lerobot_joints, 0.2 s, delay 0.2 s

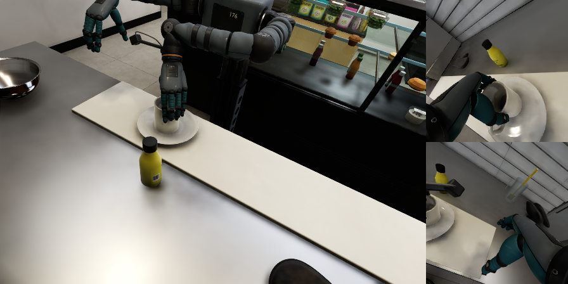R joints 82 69 -54 116 -103 87 -131, 448 -242 209, 0 14 -99, 100 -5 -1, 96, tips 15 -13 123, 21 106 124, 4 106 125, -13 107 122, -28 104 102. L joints 94 8 -93 88 61 -104 114, 494 9 101, 0 0 -100, -79 -62 0, 77, tips 15 -5 125, 21 -102 126, 4 -93 125, -12 -94 122, -28 -95 107. Torso joints 768. Camera 1007 371 575, -68 -25 -69, -47 87 15
{"right_j1.pos": 82.3, "right_j2.pos": 69.2, "right_j3.pos": -54.4, "right_j4.pos": 115.6, "right_j5.pos": -102.8, "right_j6.pos": 86.8, "right_j7.pos": -131.1, "right_grip.pos": 100, "right_thumb_x.pos": 15.3, "right_thumb_y.pos": -12.5, "right_thumb_z.pos": 122.9, "right_index_x.pos": 21.4, "right_index_y.pos": 105.9, "right_index_z.pos": 124.2, "right_middle_x.pos": 4.0, "right_middle_y.pos": 106.3, "right_middle_z.pos": 125.3, "right_ring_x.pos": -12.5, "right_ring_y.pos": 106.7, "right_ring_z.pos": 121.6, "right_little_x.pos": -28.1, "right_little_y.pos": 104.4, "right_little_z.pos": 102.2, "left_j1.pos": 94.3, "left_j2.pos": 8.4, "left_j3.pos": -93.4, "left_j4.pos": 87.7, "left_j5.pos": 60.9, "left_j6.pos": -103.7, "left_j7.pos": 113.9, "left_grip.pos": 80, "left_thumb_x.pos": 15.4, "left_thumb_y.pos": -5.3, "left_thumb_z.pos": 124.8, "left_index_x.pos": 21.2, "left_index_y.pos": -101.7, "left_index_z.pos": 125.6, "left_middle_x.pos": 3.9, "left_middle_y.pos": -93.2, "left_middle_z.pos": 125.4, "left_ring_x.pos": -12.5, "left_ring_y.pos": -93.6, "left_ring_z.pos": 121.7, "left_little_x.pos": -27.9, "left_little_y.pos": -94.7, "left_little_z.pos": 107.1, "t1.pos": 768.1}

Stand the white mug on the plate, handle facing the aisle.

{"right_j1.pos": 82.3, "right_j2.pos": 69.1, "right_j3.pos": -54.4, "right_j4.pos": 115.5, "right_j5.pos": -102.8, "right_j6.pos": 86.8, "right_j7.pos": -131.1, "right_grip.pos": 100, "right_thumb_x.pos": 14.9, "right_thumb_y.pos": -12.0, "right_thumb_z.pos": 123.1, "right_index_x.pos": 21.1, "right_index_y.pos": 105.6, "right_index_z.pos": 124.3, "right_middle_x.pos": 3.9, "right_middle_y.pos": 106.3, "right_middle_z.pos": 125.3, "right_ring_x.pos": -12.6, "right_ring_y.pos": 106.7, "right_ring_z.pos": 121.6, "right_little_x.pos": -28.2, "right_little_y.pos": 104.3, "right_little_z.pos": 102.2, "left_j1.pos": 94.0, "left_j2.pos": 8.3, "left_j3.pos": -93.5, "left_j4.pos": 87.4, "left_j5.pos": 60.6, "left_j6.pos": -103.6, "left_j7.pos": 113.9, "left_grip.pos": 66, "left_thumb_x.pos": 15.4, "left_thumb_y.pos": -14.3, "left_thumb_z.pos": 124.8, "left_index_x.pos": 21.3, "left_index_y.pos": -97.8, "left_index_z.pos": 126.6, "left_middle_x.pos": 3.8, "left_middle_y.pos": -90.2, "left_middle_z.pos": 125.4, "left_ring_x.pos": -12.5, "left_ring_y.pos": -93.5, "left_ring_z.pos": 121.7, "left_little_x.pos": -27.9, "left_little_y.pos": -95.0, "left_little_z.pos": 107.6, "t1.pos": 768.2}
